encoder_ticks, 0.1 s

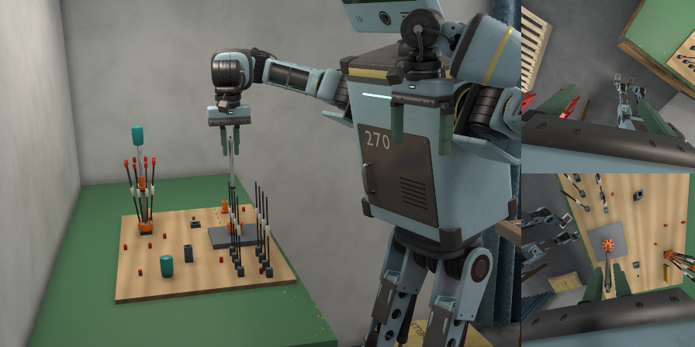R joints 127 60 -107 116 -76 90 165, 395 -297 265, 0 0 -100, 93 -37 0, 20. L joints 130 69 -86 120 116 -111 56, 322 333 378, 0 0 -100, 0 -100 0, 110. Torso joints 505. Base. Camera 1141 1167 625, -48 -84 -25, -86 50 -4
3492,2734,835,3362,1188,3077,3929,20,3527,2833,1072,3410,3369,781,2687,110,505,0,0,2048

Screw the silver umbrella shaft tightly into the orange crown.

3482,2735,846,3363,1184,3080,3822,20,3527,2833,1072,3410,3369,782,2687,110,505,0,0,2048
